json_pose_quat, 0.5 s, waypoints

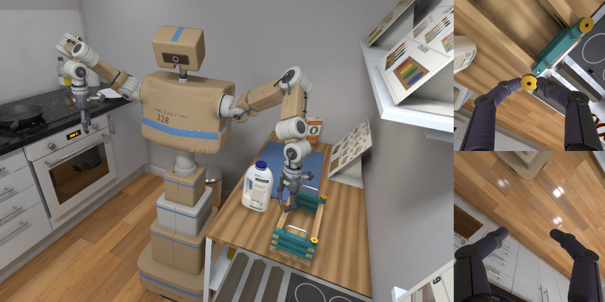R 294 -312 331, 1 0 -100, 80 61 0, 62, tips 0 -40 146, 0 39 147. L 312 552 206, -1 0 -100, 80 60 -1, 17, tips 0 17 145, 0 -17 146. Base. Camera 1076 544 837, -83 -24 -50, -32 94 7
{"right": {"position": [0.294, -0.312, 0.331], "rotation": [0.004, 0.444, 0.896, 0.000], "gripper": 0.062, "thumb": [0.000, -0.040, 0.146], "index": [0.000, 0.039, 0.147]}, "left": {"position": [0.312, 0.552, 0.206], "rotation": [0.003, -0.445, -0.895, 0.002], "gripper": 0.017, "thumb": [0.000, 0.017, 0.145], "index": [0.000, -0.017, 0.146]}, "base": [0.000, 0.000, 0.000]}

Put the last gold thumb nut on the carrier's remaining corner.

{"right": {"position": [0.294, -0.311, 0.332]}, "left": {"position": [0.339, 0.550, 0.178], "rotation": [-0.001, -0.381, -0.925, -0.001], "gripper": 0.002, "thumb": [0.000, -0.015, 0.127], "index": [0.000, 0.028, 0.116]}}
